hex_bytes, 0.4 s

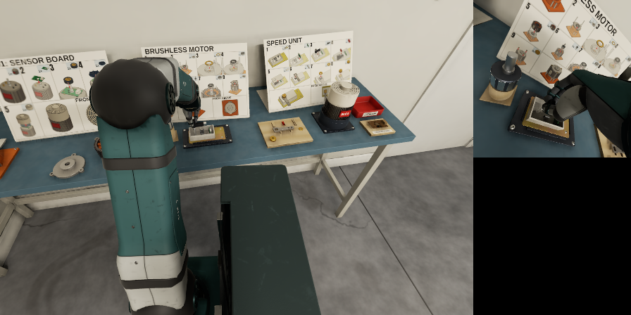R -169 554 682, -9 100 0, 8 0 100, 7, tips 15 36 123, 23 55 124, 5 61 124. Base. Head -92 48. Camera 641, 0 74 67, 100 0 0

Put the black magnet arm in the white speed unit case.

7F280B8998077DF7DEFFF800800800800800800800800800800800800800800
